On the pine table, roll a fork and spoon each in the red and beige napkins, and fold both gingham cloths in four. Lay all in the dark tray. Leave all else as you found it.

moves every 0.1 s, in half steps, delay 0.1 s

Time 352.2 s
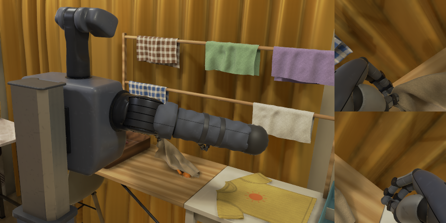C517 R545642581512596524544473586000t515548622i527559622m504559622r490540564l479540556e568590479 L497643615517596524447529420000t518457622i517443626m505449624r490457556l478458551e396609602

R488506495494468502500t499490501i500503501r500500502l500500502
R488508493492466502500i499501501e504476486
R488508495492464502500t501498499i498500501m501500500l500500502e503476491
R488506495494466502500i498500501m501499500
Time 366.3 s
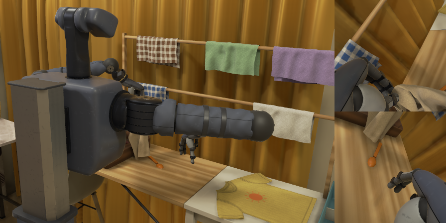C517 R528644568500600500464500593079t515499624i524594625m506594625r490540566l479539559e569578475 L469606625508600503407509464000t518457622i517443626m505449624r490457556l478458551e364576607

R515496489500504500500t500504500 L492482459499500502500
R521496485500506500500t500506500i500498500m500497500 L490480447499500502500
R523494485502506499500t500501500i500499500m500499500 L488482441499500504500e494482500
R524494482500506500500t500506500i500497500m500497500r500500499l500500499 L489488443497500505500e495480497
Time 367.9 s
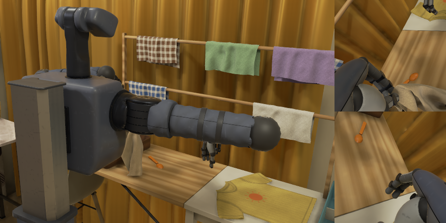C517 R548642551500600500480500598050t515514624i524580625m506580625r490540566l479539560e566575451 L467614589499600500407500464000t518457622i516443626m505449624r490457556l478458551e369577608

R519500488500504500500t500505500i500495500m500495500 L532550480
R517500488 L532544480
R515502489500502500500t500505500r500500499 L531544478500498500500
R514502490500502500500t500501500m500499500r500500499 L530542476
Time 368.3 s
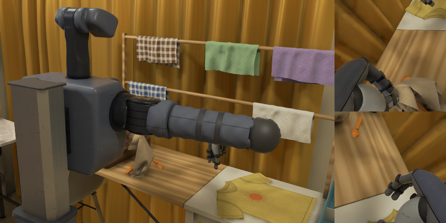C517 R553642548500600500483500599042t515518624i523575626m506575625r490540566l479539560e564575448 L474625585499600500407499464000t518457622i516443626m505449624r490457556l478458551e377582609

R514502490500502500500t500506499i500496499m500497499l500500499 L533542478499498498500
R514504492500502500500t500499500i500499500m500499500r500500501l501500500 L533540478499498498500
R512504492500502500500r500500501 L533540478500496500500
R510504493500502500500t500500501i500499501m500498501 L533540478
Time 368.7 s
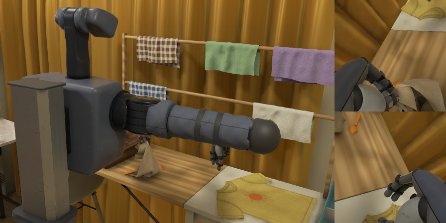C517 R556643546500600500485500599035t515522624i523572625m506573624r490540566l479539559e564575445 L481634579500600500407500462000t518457622i516443626m505449624r490457556l478458551e387589609

R508502493500502500500t500505500i500498500m500498500r500500499 L531538478500498500500
R508502493500504500500t500502500m500498500r500500499 L529538479500496500500e539522490
R507502494 L531538478e539520490
R507502494500502500500 L531538478501498498500
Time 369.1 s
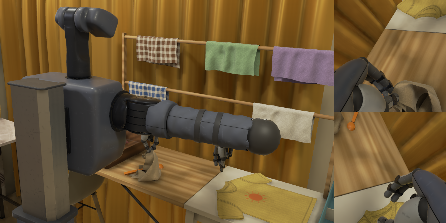C517 R558643545500600500487500599033t515524624i523571625m506572625r490540566l479539560e563575444 L488643575499600499409499460000t518457622i516443626m505449624r490457556l478458551e396595607

R507502496500502500500 L531536478501496498500
R507502496500502500500 L530536481500496500500
R505504496500502500500 L528534481500496500500
R505504496 L526532482
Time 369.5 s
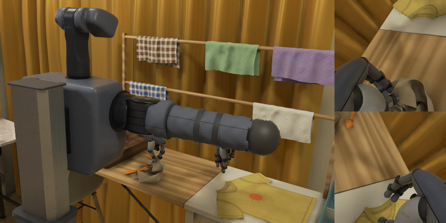C517 R560644543500600500488500599034t515522624i523571625m506572625r490540566l479539560e563575443 L495651570500600500410500457000t518457622i516443626m505449624r490457556l478458551e404601604

R503504497 L526532482500496500500
R503504497 L528534481
R503504497 L528532481500496500500
R504504499 L524528482
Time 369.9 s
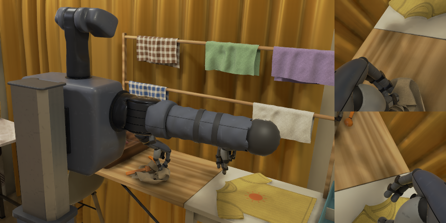C517 R561645543500600500489500599034t515522624i523571625m506571625r490540566l479539560e562575443 L501659566499600499411499455000t518457622i516443626m505449624r490457556l478458551e411606600

R504502499 L517522487502498499500
L512516492e514506492
R499500498 L507508496499498498500e508500498
hold
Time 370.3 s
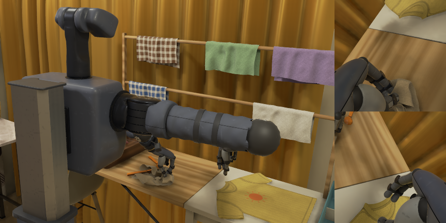C517 R562646542500600500489500599034t515522624i523571625m506571625r490540566l479539560e562575443 L506664563499600500412499453000t518457622i516443626m505449624r490457556l478458551e416610596

hold
hold
hold
hold
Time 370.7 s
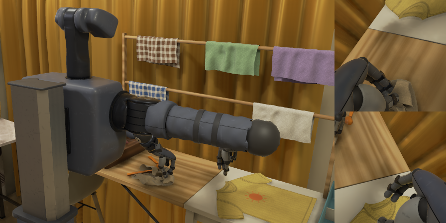C517 R561646542500600500489500599034t515522624i523571625m506571625r490540566l479539560e562575442 L506664563500600500412500453000t518457622i516443626m505449624r490457556l478458551e416610596

Lt501480490i504515494m500507495r500500502l500501501
Lt498500498i505502498m501493499r500503503l501502503
Lt497518502i504489500m501483501r500502508l501502507
Lt495523502i503486499m501481501r500501505l501502507
Lt496524502i503484500m501484502r500500503
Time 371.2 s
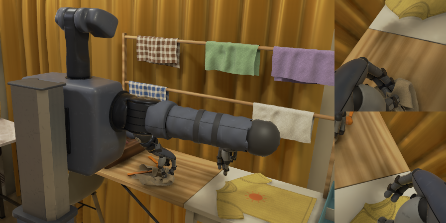C517 R561646542500600500489500599034t515522624i523571625m506571625r490540566l479539560e562575442 L506664563500600500412500453011t517464623i522438625m506438624r490459561l479461555e416610596

Lt499511501i502493500m500493501r500500502
Lt500502500m500499500r500500502l500500501
Lm500501500r500500502
Li500501500r500500502
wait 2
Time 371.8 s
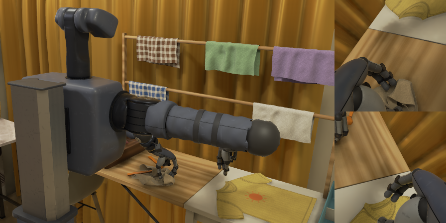C517 R561646542500600500489500599034t515522624i523571625m506571625r490540566l479539560e562575442 L506664563500600500412500453036t515479624i524428625m506428625r490459565l478461559e416610596

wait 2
L498498501
L496488501
L494474502500498500500
L490464503500496500500
L487458506500494500500
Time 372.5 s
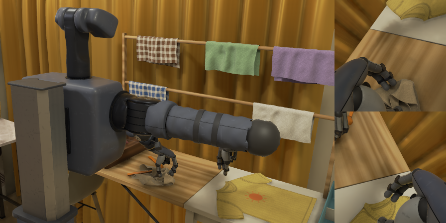C517 R561646542500600500489500599034t515522624i523571625m506572625r490540566l479539560e562575442 L505661563500600500412500452036t515479624i524428625m506428625r490459566l478461559e416608597

L479458513500490500500
L468460518501486502500
L456462526501482502500e470480519
L445464533500478500500e460480520
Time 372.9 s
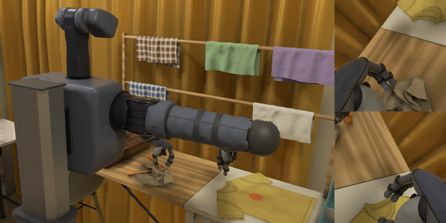C517 R562646542500600500489500599034t515522624i523571625m506571625r490540566l479539560e562575442 L500652565500600500416500446036t515479624i524428625m506428625r490459566l478461559e413605600

L442472536500476500500e455488518
L442480536500476500500e454494514
L446490535501478502500e455496511
L448498535499478502500e457498509
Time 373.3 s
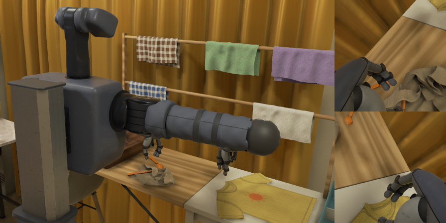C517 R561646542500600500489500599034t515522624i523571625m506571625r490540566l479539560e562575442 L488646573501600500427501432036t515479624i524428625m506428625r490459566l478461559e403602603

L448500535498476501500e454498508
L446500535500476500500
L448500535501476502500
L455500530501478502500
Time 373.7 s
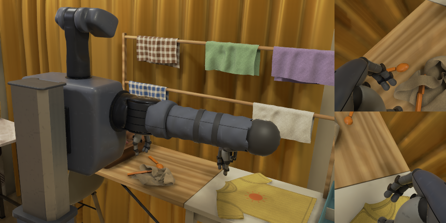C517 R561646542500600500489500599034t515522624i523571625m506572625r490540566l479539560e562575442 L476645581500600500440500420036t515479624i524428625m506428625r490459566l478461559e393602605

L467500522500484500500
L477500515500490500500
L488500508
hold
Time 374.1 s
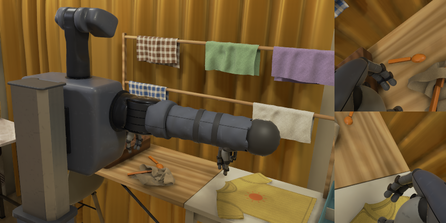C517 R561646542500600500489500599034t515522624i523571625m506571625r490540566l479539560e562575442 L468645586500600499451500413036t515479624i524428625m506428625r490459566l478461559e386602605

hold
L500500500t500498500i500502500m500502500
L500500500500504500500t500496500i500505500m500505500
L500500500500510500500m500504500
